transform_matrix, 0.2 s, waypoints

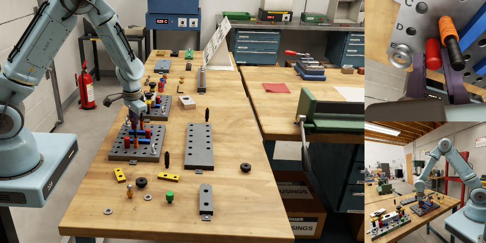R 384 269 54, -1 2 -100, 64 -77 -2, 18. Base. Camera 617 -812 600, -4 89 -45, 100 5 2
matrix: 0.767 0.641 -0.009 0.384 0.641 -0.767 0.017 0.269 0.004 -0.019 -1.000 0.054; gripper: 0.018
base: 0.000 0.000 0.000

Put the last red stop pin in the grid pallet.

matrix: 0.767 0.641 -0.009 0.384 0.641 -0.767 0.017 0.269 0.004 -0.019 -1.000 0.050; gripper: 0.013
